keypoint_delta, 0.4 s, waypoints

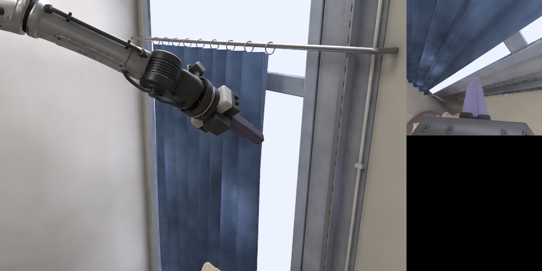R 101 203 671, 70 56 45, 72 -58 -39, 0. Camera 1334, 0 28 96, 100 0 0

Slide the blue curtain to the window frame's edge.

R508504508504499495504498495
